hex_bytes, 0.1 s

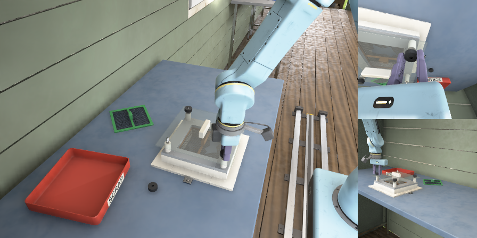R 125 486 516, 1 100 0, 2 0 -100, 25. Base. Camera 585, 0 58 81, 100 0 0

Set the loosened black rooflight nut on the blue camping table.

8227FA800802800537FFF800800800
